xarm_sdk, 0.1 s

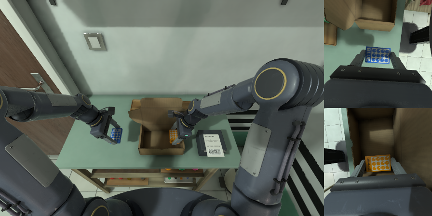R 418 -60 73, -1 38 -92, 100 0 0, 74. L 398 218 118, 0 -39 -92, -100 -1 0, 74. Base. Head 0 50. Camera 50 1 726, 64 0 -77, 0 -100 0
right.set_servo_cartesian([417.9, -60.4, 73.3, -179.8, -22.6, 90.2])
right.set_gripper_position(570)
left.set_servo_cartesian([397.9, 218.2, 118.0, 179.9, -22.9, -89.6])
left.set_gripper_position(570)
base.move(0.0, 0.0, 0.0)
head.move(0.1, 50.0)

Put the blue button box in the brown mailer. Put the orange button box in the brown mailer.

right.set_servo_cartesian([417.9, -60.1, 35.6, -179.9, -22.7, 90.2])
right.set_gripper_position(556)
left.set_servo_cartesian([397.8, 218.2, 118.1, 179.8, -22.9, -89.6])
left.set_gripper_position(556)
